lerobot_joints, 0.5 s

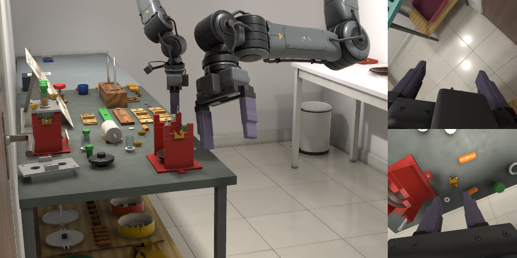R joints 55 64 -123 122 -34 -43 -19, 170 -295 137, -1 -1 -100, -53 -85 1, 38. L joints 12 26 0 92 -1 -92 13, 527 492 288, 18 43 -88, 29 -88 -37, 94. Torso joints 670. Base. Camera 1137 1326 593, -52 -81 -27, -84 54 0
{"right_j1.pos": 54.6, "right_j2.pos": 63.9, "right_j3.pos": -122.6, "right_j4.pos": 121.6, "right_j5.pos": -34.0, "right_j6.pos": -42.6, "right_j7.pos": -18.6, "right_grip.pos": 41, "left_j1.pos": 11.5, "left_j2.pos": 25.8, "left_j3.pos": 0.2, "left_j4.pos": 91.6, "left_j5.pos": -1.3, "left_j6.pos": -91.7, "left_j7.pos": 13.4, "left_grip.pos": 100, "t1.pos": 669.6, "forward.pos": 0.0, "left.pos": 0.0, "turn_left.pos": 0.0}

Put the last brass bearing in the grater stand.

{"right_j1.pos": 46.1, "right_j2.pos": 55.2, "right_j3.pos": -123.6, "right_j4.pos": 105.2, "right_j5.pos": -21.2, "right_j6.pos": -37.6, "right_j7.pos": -22.2, "right_grip.pos": 41, "left_j1.pos": 11.5, "left_j2.pos": 25.8, "left_j3.pos": 0.2, "left_j4.pos": 91.7, "left_j5.pos": -1.3, "left_j6.pos": -91.8, "left_j7.pos": 13.4, "left_grip.pos": 100, "t1.pos": 669.1, "forward.pos": 0.1, "left.pos": 0.0, "turn_left.pos": 0.0}
